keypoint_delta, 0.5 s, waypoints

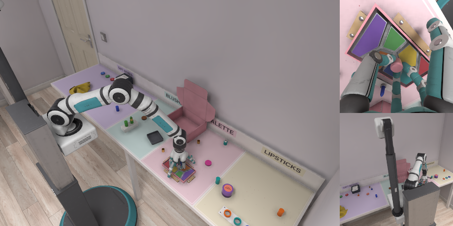R 25 1174 885, -3 100 -1, -55 -1 83, 18, tips 0 -16 146, 89 -29 145, 10 14 147, -10 14 146, -94 -30 143. Base. Camera 1213, -2 65 76, 100 2 0

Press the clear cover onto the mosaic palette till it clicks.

R500503500491499513508499487t500524484i500500500m486480486r512481486l500500500 B500500500
